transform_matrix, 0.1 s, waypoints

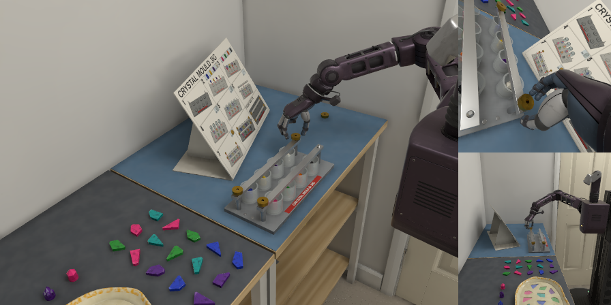R 514 -169 82, 0 0 -100, 64 77 0, 36, tips 12 15 105, 20 64 106, 6 64 105, -8 34 56, -18 32 50. Base. Camera -94 720 759, 58 -58 -57, -73 -68 -6
matrix: -0.771 0.637 0.001 0.514 0.637 0.771 0.001 -0.169 0.000 0.001 -1.000 0.082; gripper: 0.036; thumb: 0.012 0.015 0.105; index: 0.020 0.064 0.106; middle: 0.006 0.064 0.105; ring: -0.008 0.034 0.056; little: -0.018 0.032 0.050
base: 0.000 0.000 0.000

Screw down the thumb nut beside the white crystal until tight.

matrix: -0.767 0.642 0.000 0.524 0.642 0.767 -0.003 -0.156 -0.002 -0.002 -1.000 0.081; gripper: 0.037; thumb: 0.013 0.014 0.104; index: 0.020 0.065 0.105; middle: 0.006 0.064 0.106; little: -0.018 0.032 0.049
